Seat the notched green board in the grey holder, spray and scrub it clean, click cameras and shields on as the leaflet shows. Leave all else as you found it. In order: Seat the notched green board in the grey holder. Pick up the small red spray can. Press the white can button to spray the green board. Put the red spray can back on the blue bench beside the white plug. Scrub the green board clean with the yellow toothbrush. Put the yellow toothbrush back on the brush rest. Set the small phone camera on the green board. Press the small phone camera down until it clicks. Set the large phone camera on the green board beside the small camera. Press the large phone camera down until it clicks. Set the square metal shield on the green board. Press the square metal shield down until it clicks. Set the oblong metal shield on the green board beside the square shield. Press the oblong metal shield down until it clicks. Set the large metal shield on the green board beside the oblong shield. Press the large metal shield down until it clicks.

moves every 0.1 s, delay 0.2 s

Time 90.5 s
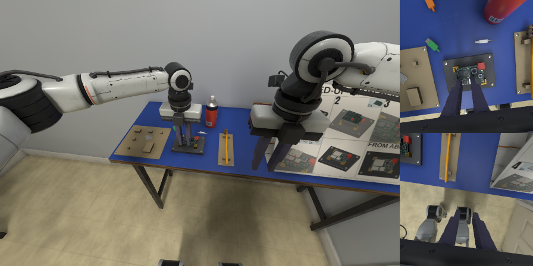C544 R544583301499600493599500488030e614523280 L487605343501600500599499487020e423534303 E502545

L500502500
L500502500
hold
hold
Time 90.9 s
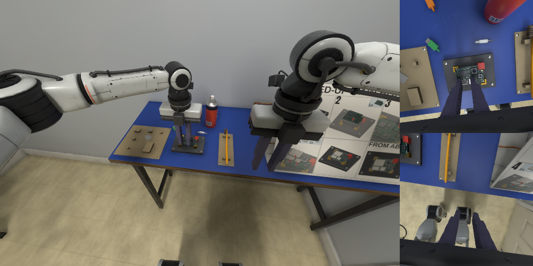C544 R544582301499600493599500488030e614523279 L487605343500600500599500487020e424534303 E502545

hold
L499489501500500500514
L495478503
L480480512
L463491522
L455499528e482498494
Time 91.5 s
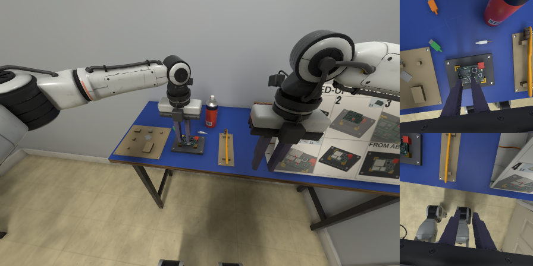C544 R544582301499600493599500488030e614523279 L486600343500600500599500487020e423531303 E502545

L453503529e484499494
L453504529e488503496
L453505529e493503498
L455506528
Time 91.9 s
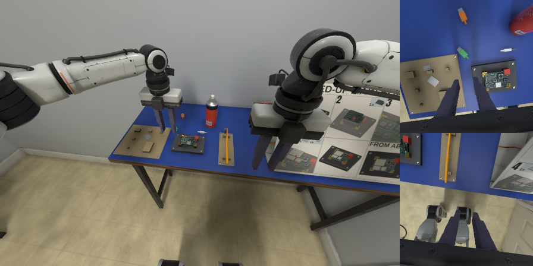C544 R544582301499600493599500488030e614522279 L468598355500600500599500487034e416530301 E502545

L459508526
L473514517
L488517508501501501500
L497512503
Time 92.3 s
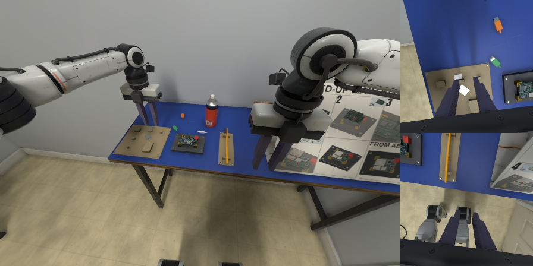C544 R544582301499600493599500488030e614522279 L448601367500600499599499487034e414532300 E502545

hold
L500500500
hold
hold
